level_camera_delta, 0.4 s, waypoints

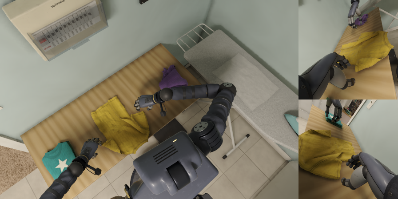R -33 1167 419, -12 99 0, -99 -12 -3, 43, tips 15 18 124, 21 76 125, 4 75 125, -13 76 121, -28 78 109. L -291 1164 176, 4 99 13, -28 14 -95, 42, tips 15 -18 125, 21 -75 125, 4 -76 125, -12 -76 122, -27 -78 109. Base. Camera 1266, 0 92 38, 100 0 0

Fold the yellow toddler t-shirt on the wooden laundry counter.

R497521511502445496501t500500500i500500500l501499500 L500499500500500500499t500500500i500500500m500501500r500500500l500500500 B500500500
